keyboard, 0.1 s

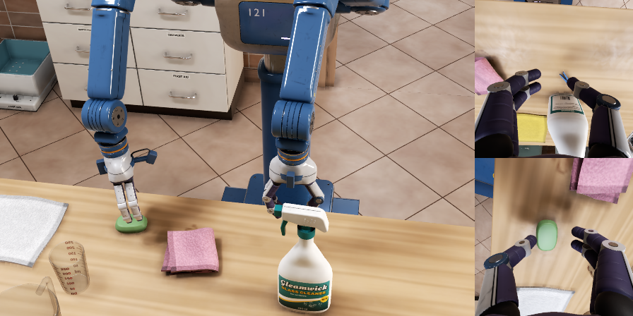R -283 1042 1047, 12 98 -16, 15 -17 -97, 54, tips 0 -36 146, 12 35 147, -12 35 147. L 69 987 967, 0 100 0, 98 0 -19, 40, tips 0 30 145, 12 -28 147, -12 -28 147. Camera 1113, -3 66 75, 100 5 0

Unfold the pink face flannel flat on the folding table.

R> d5 r2 s2 k2 q3 l1 L> x1
